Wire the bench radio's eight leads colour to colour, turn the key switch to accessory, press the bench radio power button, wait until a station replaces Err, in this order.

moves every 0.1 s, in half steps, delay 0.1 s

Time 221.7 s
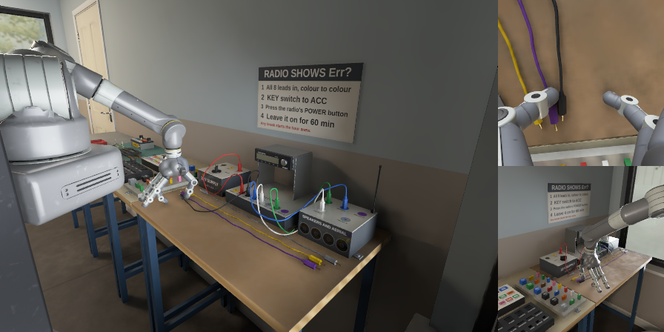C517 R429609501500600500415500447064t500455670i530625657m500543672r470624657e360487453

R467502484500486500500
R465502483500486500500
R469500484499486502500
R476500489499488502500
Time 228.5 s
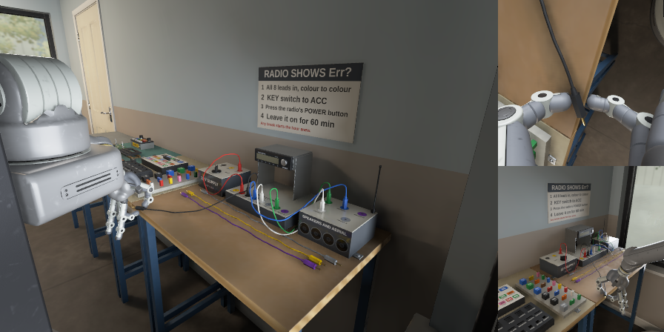C517 R401615483524591535447542426020t500475657i530620661m500519660r470622659e320496409

R501502498t500504501i500504496m500496500
Rt500505501
R504502498t500506500m500496500
R504504495m500496501
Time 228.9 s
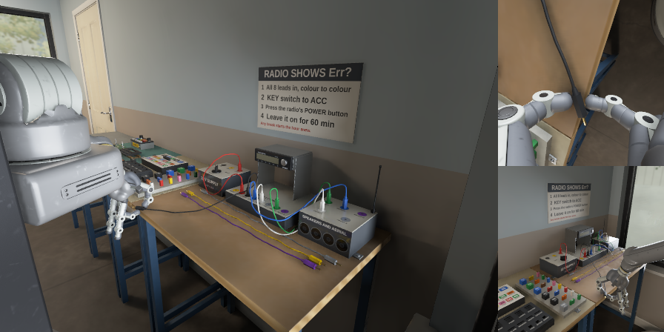C517 R401615483524591535448543426015t500477658i530624657m500515660r470622660e320496409

R501504496m500500501
R501496496t500505500
R500486493497504500500t500506499m500501499
R503480487492520504500t500501499m500497499
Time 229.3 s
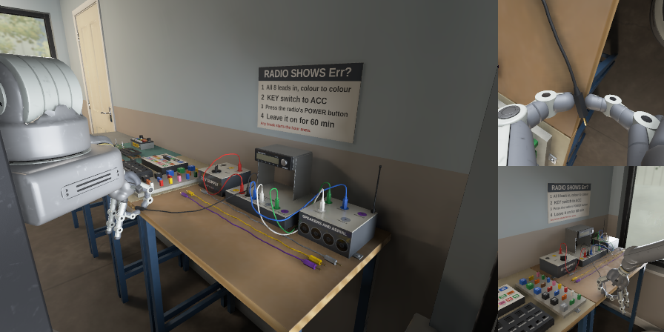C517 R401613482525591534447542426012t500481659i530624657m500516661r470622660e320494409

R509480479486536509500t500501498i500496503m500492496r500501499e540414550
R514484475482546514500t500503497i500493506m500488494r500496503e553416563
R513488473479550514500i500492506r500492506e552434557
R515488471477554513500t500506497i500492506m500491496r500492506e550454553
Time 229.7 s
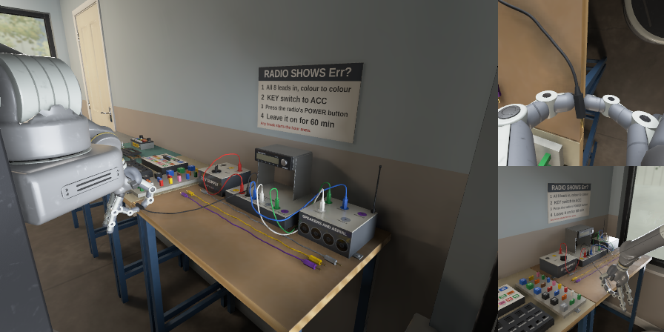C517 R403610476524596514422528443009t500480658i530619662m500512659r470615665e330477420

R516488467476558515500i500492506r500495504e548470552
R517490465474560518500i500492505r500499501e551482559
R520494460473564519500i500492505e559490565
R522502451471568518500i500492505r500499500
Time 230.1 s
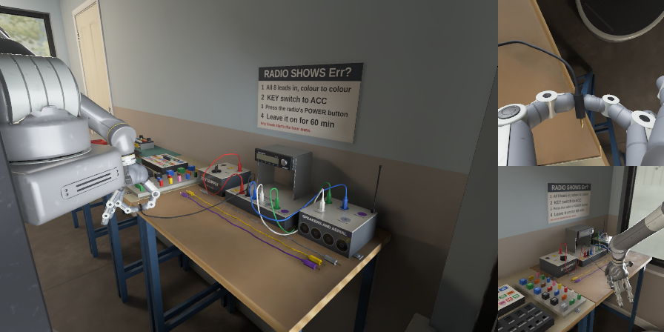C517 R407608468512599488402510481008t500481658i530609668m500512659r470609670e341472433

R524512443471568518500i500493504
R525520438473566519500i500493504
R523524440473564519500i500493504r500503498
R520526450475560516500
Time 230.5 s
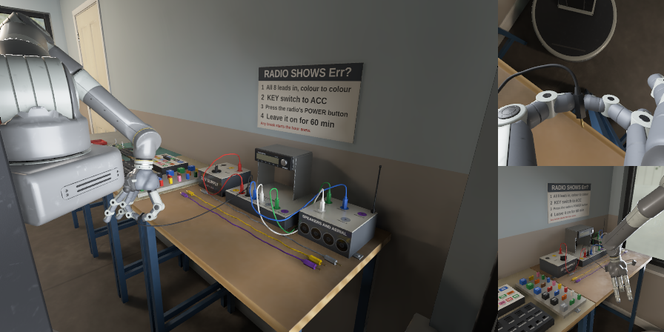C517 R411612454487594468405498530008t500481658i530601673m500512659r470603674e360473449

R517526471479550514500i500494503
R513522490486536512500
R507512498494518505500
hold
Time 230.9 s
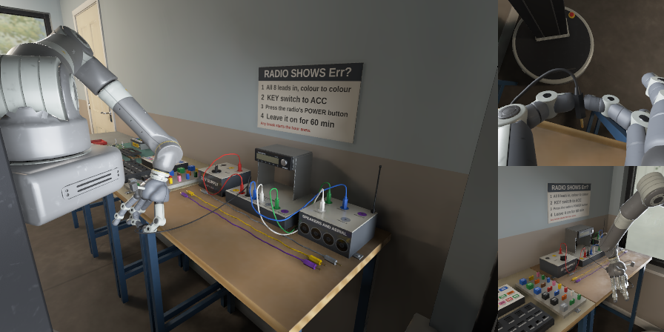C517 R413616451471588463417496555008t500481658i530595676m500512659r470604673e373478457

hold
hold
hold
R511502509478500516500e549538528
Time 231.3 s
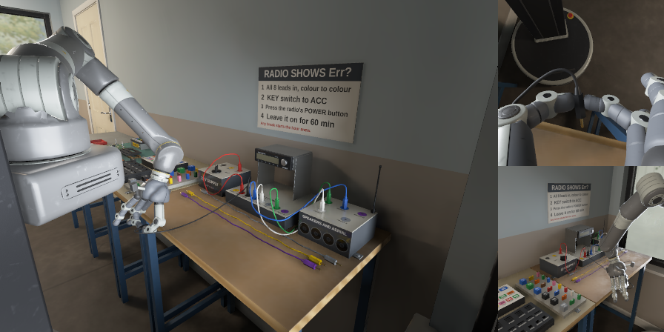C517 R413616451471588463417496556008t500481658i530595676m500512659r470605673e374478458

R519502515462500526500
R523496515481502515500
R511484511510504500500
R506478512524508491500
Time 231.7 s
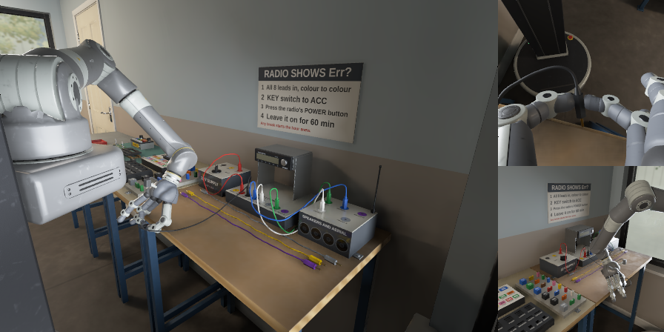C517 R416615453462580454418493556008t500481657i530595676m500512660r470605672e384482462

R506480515526508492500t500505498m500493497
R509484517525508494500
R508484516525506494500
R510486513526504492500m500492496
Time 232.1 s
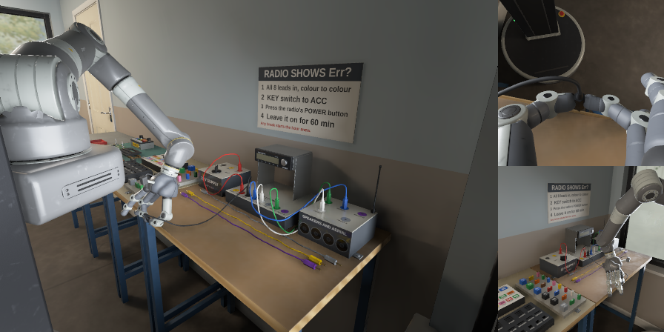C517 R417611457464588470420487559008t500481657i530595676m500513660r470605672e382475460

R513490513528504493500
R513494513528502493500e491478488
R513498513526502492500e492484491
R510500513526502492500m500491495
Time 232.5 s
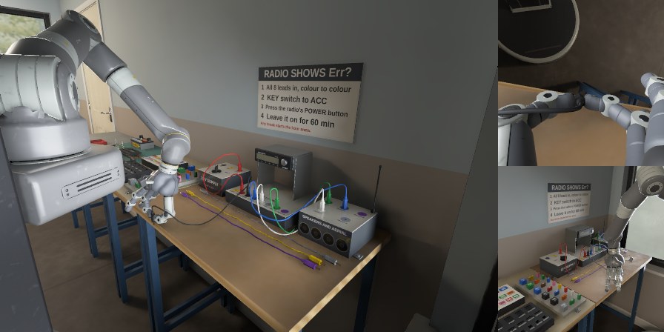C517 R420610460468594490421479557008t500481657i530595676m500513660r470605672e381468457

R510502510525502494500
R508498506516502495500t500506498m500490495
R505492504
R503478502
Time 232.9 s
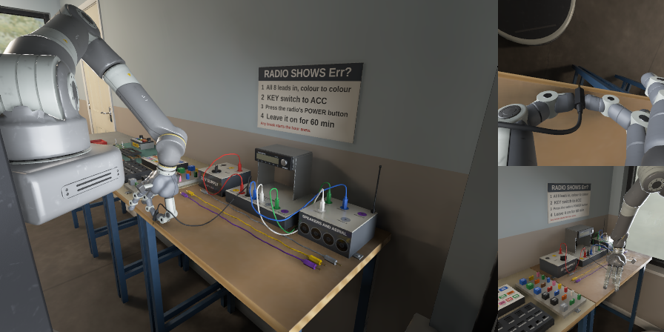C517 R422609462472596504420474555008t500481658i530595676m500512660r470605672e381465456

R509462502501498498500
R528438509504494495500e494458475
R547418518506492492500e496450469
R561406526507490490500e503444467
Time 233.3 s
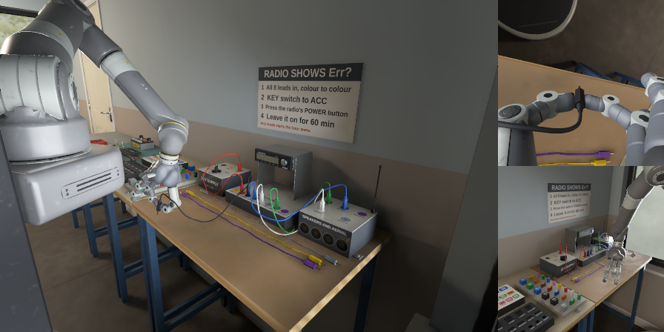C517 R428596465475597507418476551008t500482658i530595676m500512660r470605672e380455450

R567402531507488490500e510446467
R572402535507488490500e510454470
R572406538509490489500e512462474
R577420551509488489500e519478489
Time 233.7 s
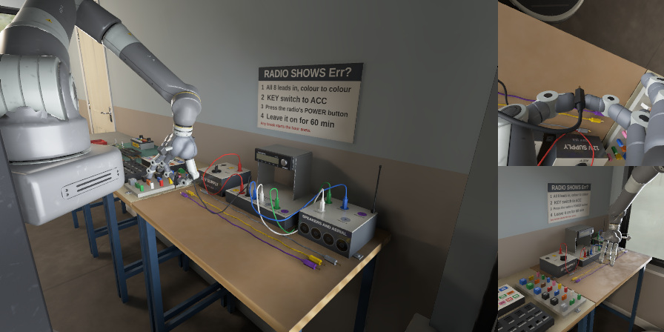C517 R444575472482598511412479542008t500482658i530595676m500512660r470605672e383444443

R581438565509488489500e526496505
R586452576510488487500e535508517
R585460583511488489500e539514522
R581462585511488489500e542518524
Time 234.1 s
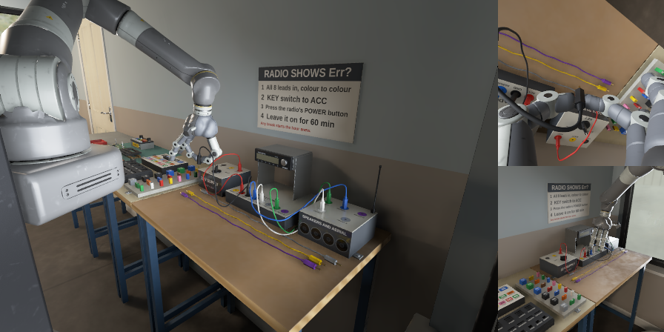C517 R460564486488598516407483533008t500482658i530595676m500512660r470605672e388444445

R576466588511488489500e542520524
R554476597510490490500e533526526
R527486606509492492500e522534524
R501496617506494492500
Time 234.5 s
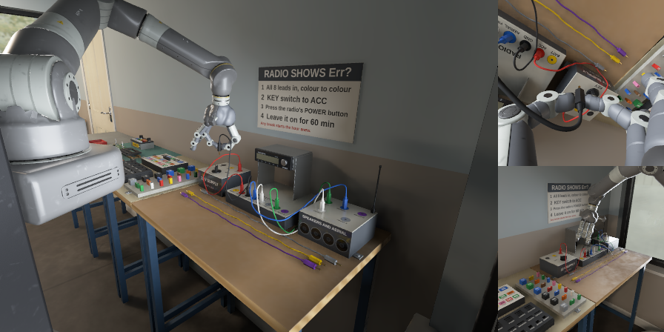C517 R475557510494597523403488524008t500482658i530595676m500513660r470605672e398451452

R484504623505496494500
R477508626505498496500
R477508626505498496500
R482512625505496496500
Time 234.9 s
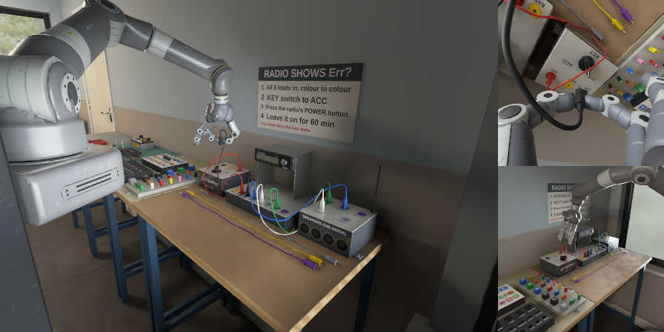C517 R471558538497597525403491521008t500482658i530595676m500513660r470605672e402462458

R487522619
R497544599506498499500
R506564575
R507576543
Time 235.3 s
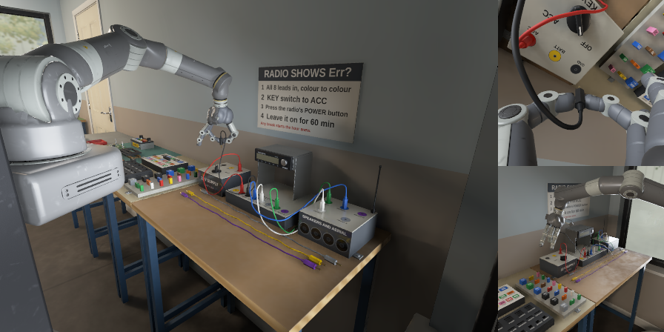C517 R471565558498597526402493519008t500482658i530595676m500513660r470605672e411475463

R504580518
R502566507
R500546503
R500524500
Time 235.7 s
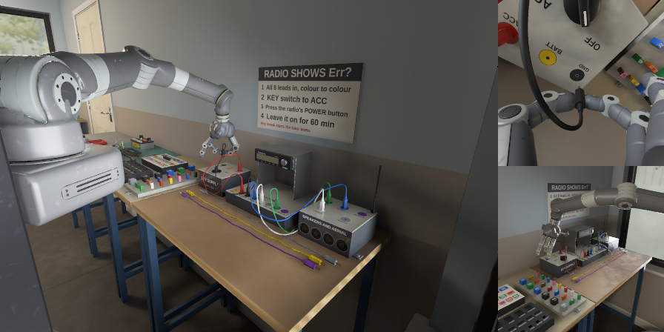C517 R472580562497596527402492519008t500482658i530595676m500513660r470605672e417488466

hold
hold
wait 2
R500500500
R500500500497502500500
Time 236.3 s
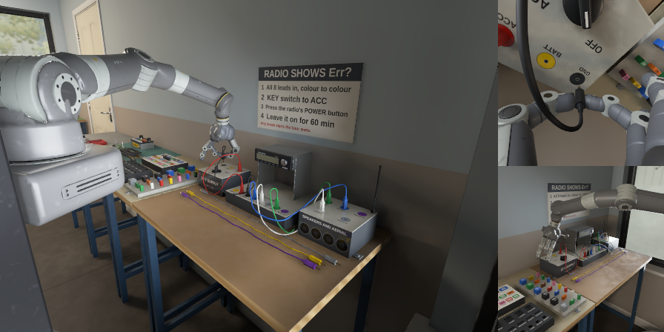C517 R472582562497596527402492519008t500482658i530595676m500513660r470605672e417489466

R501500498492514501500
R503502500489528501500
R503502500486532502500
R501504498485530503500
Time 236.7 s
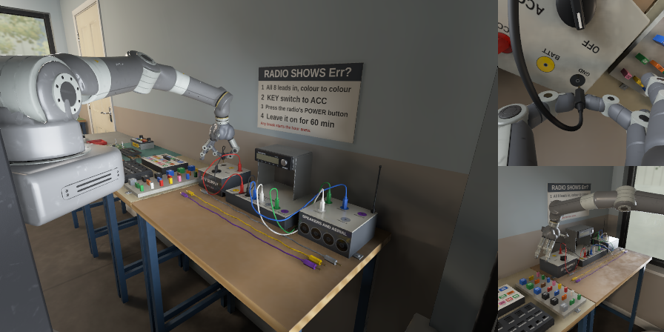C517 R472582562500598521406493533008t500482658i530595676m500513660r470605672e421494467

R501506498490518503500
R501508498497506500500
R499508502500502500500
R499510502
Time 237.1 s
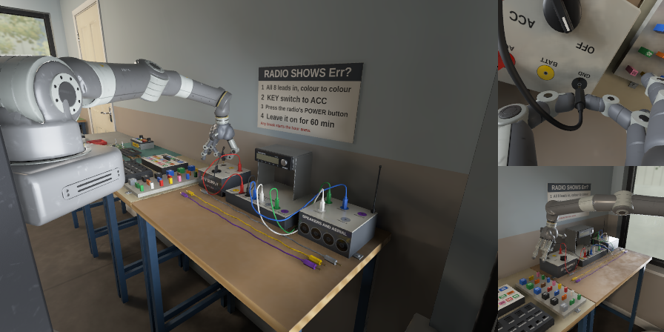C517 R472584562501599515410494544008t500482658i530595676m500513660r470605672e424498466

R500512500
R501510498
hold
hold
